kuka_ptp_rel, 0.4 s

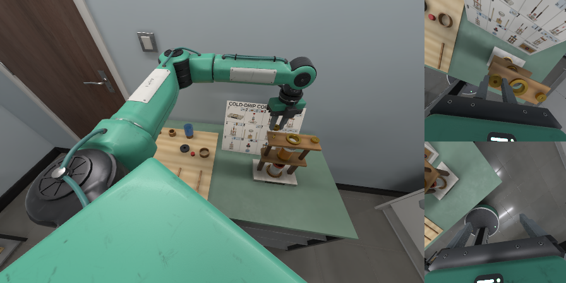R joints 110 64 -96 118 -77 96 -125, 487 -312 1148, 0 0 -100, 0 -100 0, 110. L joints 94 31 -90 95 94 -91 109, 608 112 1076, 0 -1 -100, 70 -71 0, 29. Torso joints 688. Base. Head 38 49. Camera 117 47 1476, 51 41 -76, 62 -78 0

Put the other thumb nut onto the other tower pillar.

L: PTP_REL {A1 -0.10, A2 0.26, A3 -0.02, A4 0.31, A5 -0.09, A6 0.06, A7 0.05}
L: GRIP(23.5)
